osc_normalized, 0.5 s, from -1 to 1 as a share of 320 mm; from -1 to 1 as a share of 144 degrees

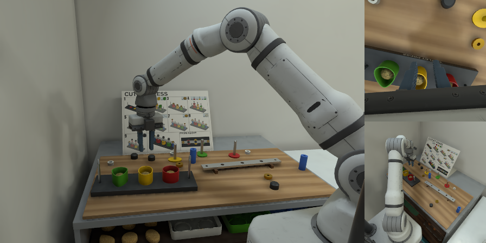R 545 406 121, 0 1 -100, 22 -98 -1, 28. Base. Camera -292 488 469, 93 -24 -29, -24 -97 3

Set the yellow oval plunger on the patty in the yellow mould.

[0.234, -0.305, 0.010, 0.001, 0.004, -0.253, 0.49, 0.000, 0.000, 0.000]
